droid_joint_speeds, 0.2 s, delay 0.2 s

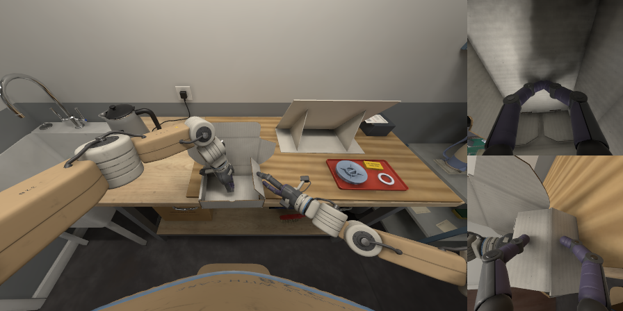R joints 20 47 -70 113 17 -15 -161, 416 -111 97, 72 64 -27, 3 -42 -91, 51, tips 0 -34 146, 0 33 147. L joints 71 -1 -83 58 -71 -14 -36, 430 6 32, 6 -25 -97, 100 3 6, 0, tips 0 3 145, 0 -6 145. Torso joints 626. Base. Head 0 48. Camera 94 -2 594, 67 0 -75, 0 -100 0

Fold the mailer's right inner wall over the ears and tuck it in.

[0.24, -0.12, -0.07, 0.16, -0.28, -0.72, -0.38, 0.61, 0.000, 0.000, 0.000, 0.000, 0.000, 0.000, 0.00, 0.00, 0.00, 0.00, 0.00, 0.00, 0.00, 1.00, 0.000, 0.000, 0.000, 0.000, 0.000, 0.000, 0.000, 0.000, 0.000, 0.00, 0.00, 0.00]
